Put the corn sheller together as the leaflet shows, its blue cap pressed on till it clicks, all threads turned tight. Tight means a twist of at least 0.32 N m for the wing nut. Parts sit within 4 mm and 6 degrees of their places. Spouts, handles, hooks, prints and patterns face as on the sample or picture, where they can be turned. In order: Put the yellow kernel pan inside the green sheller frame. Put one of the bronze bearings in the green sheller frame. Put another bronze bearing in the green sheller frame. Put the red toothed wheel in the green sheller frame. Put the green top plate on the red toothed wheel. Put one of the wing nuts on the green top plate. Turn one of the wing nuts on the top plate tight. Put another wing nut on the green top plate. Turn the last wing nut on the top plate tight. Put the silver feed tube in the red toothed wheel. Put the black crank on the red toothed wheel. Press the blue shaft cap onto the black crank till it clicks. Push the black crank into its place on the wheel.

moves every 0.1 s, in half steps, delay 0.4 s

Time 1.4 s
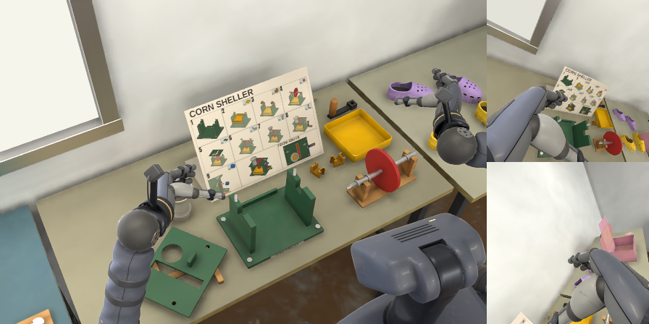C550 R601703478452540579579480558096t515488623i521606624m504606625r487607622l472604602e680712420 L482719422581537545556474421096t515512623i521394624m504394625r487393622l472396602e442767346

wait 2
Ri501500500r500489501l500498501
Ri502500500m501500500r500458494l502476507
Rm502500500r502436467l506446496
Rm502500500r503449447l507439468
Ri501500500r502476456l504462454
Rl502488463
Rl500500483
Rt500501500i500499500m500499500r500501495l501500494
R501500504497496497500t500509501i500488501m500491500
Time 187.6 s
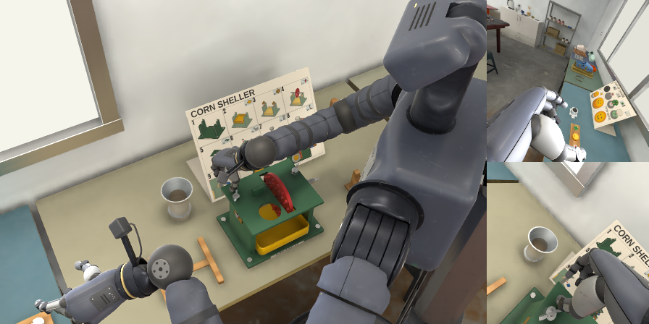C550 R491777467500600499430500572019t514524624i515572625m506543574r490540566l478539560e570747500 L423715360431553549558500581051t515498625i515407625m506456574r490460566l478461560e514719296

R520500499500504500500t499495500
R539502501500508500500
R541502492500510500500e516506500
R530502480500510500500t498494500
R516502471
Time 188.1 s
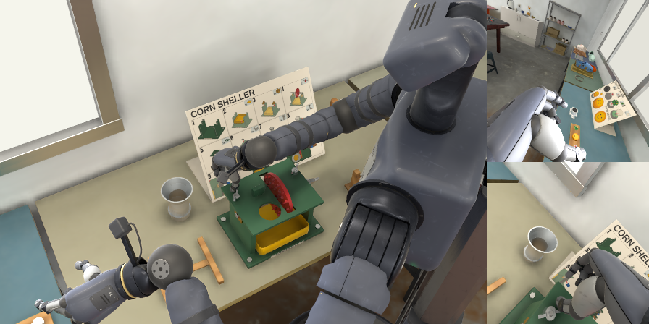C550 R492777467500600500431500572020t514522624i515572625m506543574r490540566l478539560e570747500 L422715360431553549558500581051t515498625i515407625m506456574r490460566l478461560e514719296

R502500467
R490500467t502497501
R483500471t503498501
R476500479t504499501
R472500488t505500500
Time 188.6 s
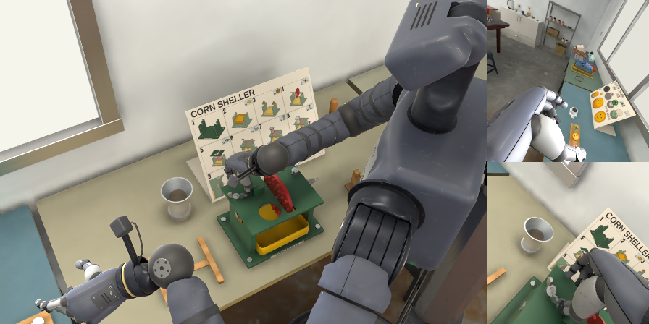C550 R499777464499600500437500577023t512520624i515572625m506543574r490540566l478539560e573749498 L423715361431553549558500581051t515498625i515407625m506456574r490460566l478461560e514719296

R469498499t505502500
R469498510t505503500
R474500519t505505500
R481500525500502500500t505507500
R489500531t505510499
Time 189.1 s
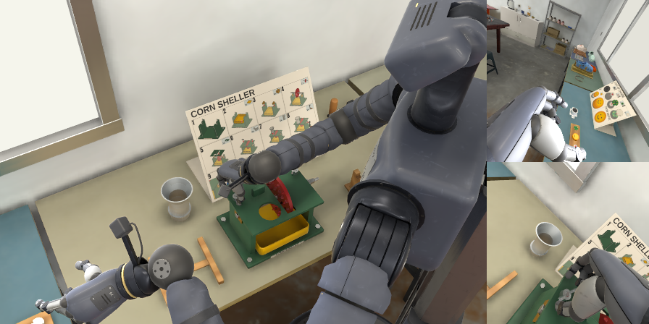C550 R494777458500600500436500577026t513516625i515572625m506543574r490540566l478539560e568749493 L423715360431553549558500581051t515498625i515407625m506456574r490460566l478461560e514719296

R496500536t504514499
R501500531t502518498
R504502524t499523498
R503502520t496526497e504494516
Rt494529496e501494512
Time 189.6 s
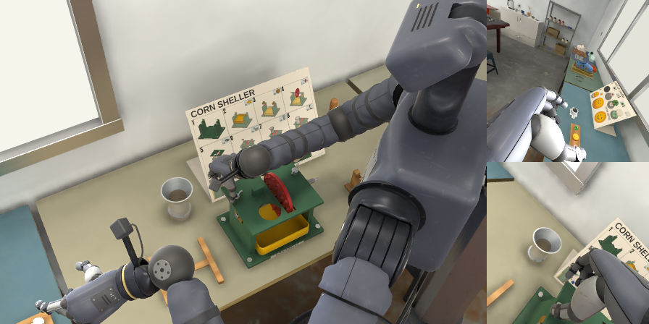C550 R489777462500600499436501577035t518508625i515572625m506543574r490540566l478539560e566748494 L423715360431553549558500581051t515498625i515407625m506456574r490460566l478461560e514719296

Rt493531496 L498500507
Rt492532495
R499500521t491534494
Rt490534493
R497502523t490535492 L499498506
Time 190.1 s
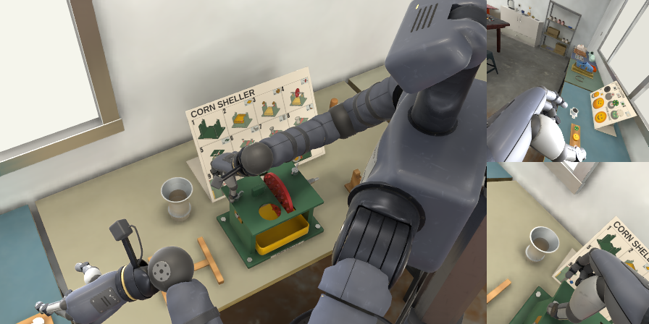C550 R490777463500600499436501577034t523509625i515572625m506543574r490540566l478539560e567747496 L423715359431553549558500581051t515498625i515407625m506456574r490460566l478461560e514719296

Rt489536491
Rt489537490
Rt489538489
Rt489538488
Rt489538488
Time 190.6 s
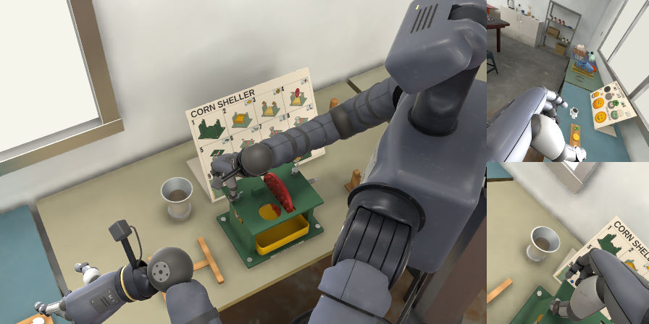C550 R490777463500600499436501577029t521513625i515572625m506543574r490540566l478539560e567748496 L423715359431553549558500581051t515498625i515407625m506456574r490460566l478461560e514719296

hold
Rt489537487
R498500533504504499500t489537487
R496500536504512499500t489537487
R497502540502522500500
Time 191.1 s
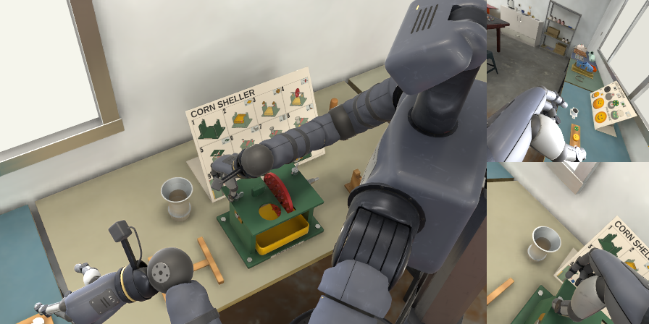C550 R490777462500600498436501577026t518517625i515572625m506543574r490540566l478539560e567748495 L423715359431553550558499581051t515498625i515407625m506456574r490460566l478461560e514719296

R498502544502528500500t489537487
R500502549504530499500t490537487
R505502552504528499500
R508502556504524501500t490539487
R508502558504522499500
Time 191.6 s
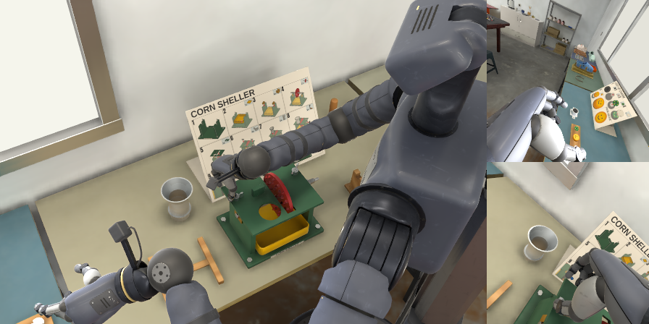C550 R490778463500600498447502585026t516516625i515572625m506543574r490540566l478539560e566749492 L423715359431553550558499581051t515498625i515407625m506456574r490460566l478461560e514719296

R509502555504518499500
R510504551 L502496518
Rt489545487
Rt489546487
hold
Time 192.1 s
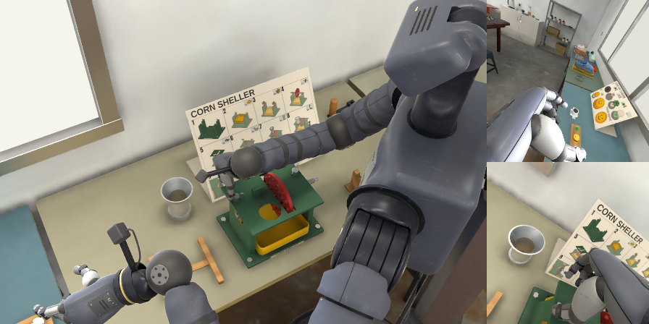C550 R491778465499600498464502593034t515509625i515572625m506543574r490540566l478539560e565750489 L422715358431553550558499581051t515498625i515407625m506456574r490460566l478461560e514719296

R509504543
R510502531t489547486
R510502514e512518464 L506496517
R510504500t490545486e518530432
R512502489e517524434
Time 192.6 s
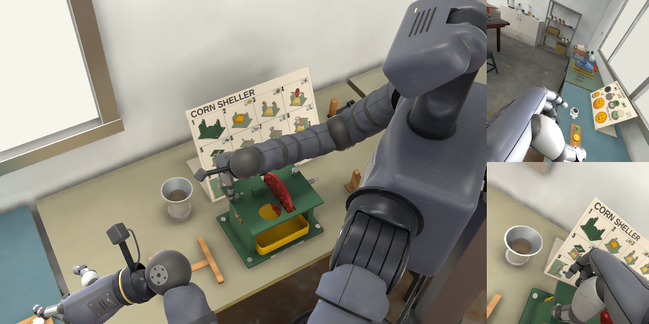C550 R491777466499600498467501594035t515508625i515572625m506543574r490540566l478539560e565750489 L422715358431553550558499581051t515498625i515407625m506456574r490460566l478461560e514719297

R509500487t493536487e511514454 L500498502
R506498492t494528489e507508471
R505496505t495521491 L501498506
R507494511t496515494 L506496507
R505494513t497512495
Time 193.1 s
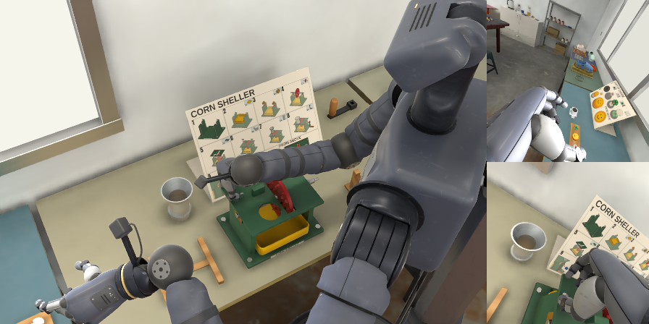C550 R492778460499600499467501594014t511529622i515572625m506543574r490540566l478539560e568755476 L423715360431553550558500581051t515498625i515407625m506456574r490460566l478461560e514719297

Rt497509497
R505490511502498500500t498507498
R505480511509492502500t499504499 L501498504
R502468508514486507500t500502500
R500456502521480509500t501501500e499498515
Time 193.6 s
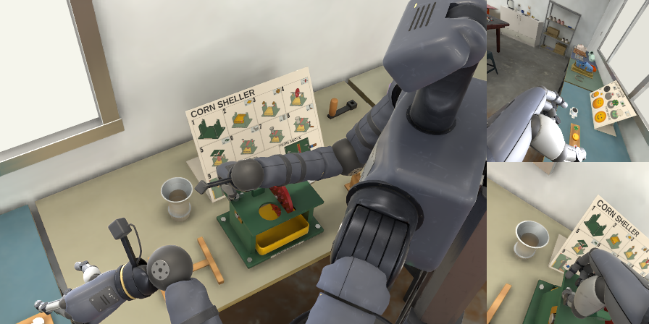C550 R492778458499600500467500594007t509535621i515572625m506543574r490540566l478539560e568756472 L422715360431553549558500581051t515498625i515407625m506456574r490460566l478461560e514719296

R500448498523476509500t503498501e499498513
R499446494523474509500t505489503e495496514
R496442499520478507500t505484503i500504501e493494512
R492436516513488503500t503486502e491496498
R491432537t502491500e489498488 L500500502
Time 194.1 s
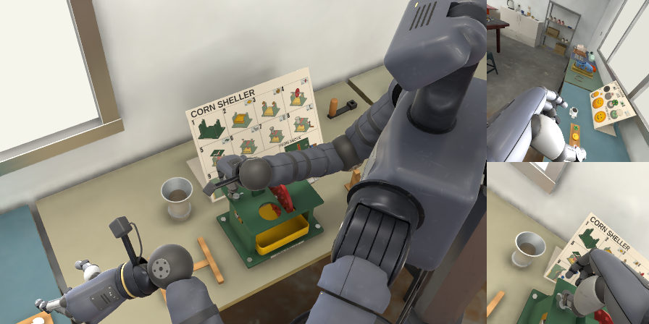C550 R492770459493599511456487589008t509535622i515572625m506543574r490540566l478539560e568755474 L423715361431553549558500581051t515498625i515407625m506456574r490460566l478461560e514719296

R493428555502498500500e489498490
R498426568e491496498
R507432579e492494510
R515442585e497494523
R522450589502500500500e502494534
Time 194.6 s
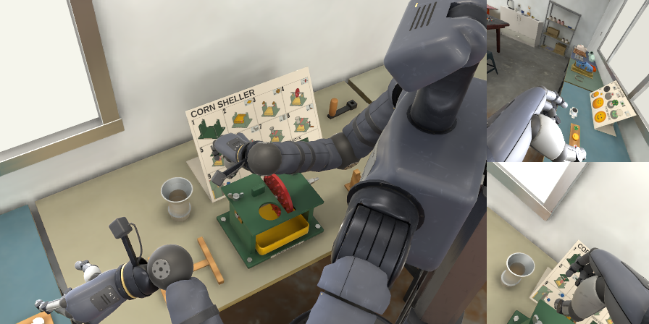C550 R490751466487597522445475580027t515517624i515576626m506543574r490540566l478539560e565754475 L423715360431553549558500581051t515498625i515407625m506456574r490460566l478461560e514719297

R528456590503498497500e508494541
R533464591507496494500e514492548
R536470590508494492500
R541474591508494490500
R545480590505494488500
